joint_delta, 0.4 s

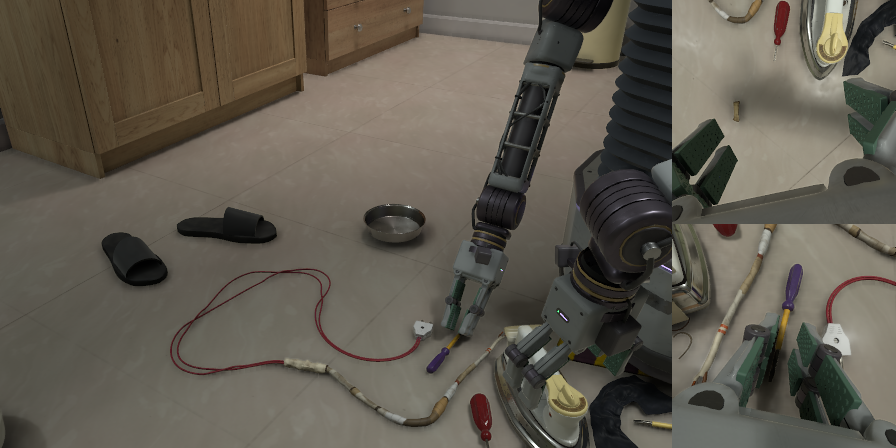R joints 14 17 -61 34 37 8 2, 460 -205 34, 59 28 -76, 43 -90 0, 22. L joints 42 19 -66 52 61 -63 -68, 600 135 245, -2 -18 -98, -100 8 0, 112. Torso joints 17. Camera 1084 489 756, -41 -77 -49, -88 48 -2

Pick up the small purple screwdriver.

R509493483480500509514500
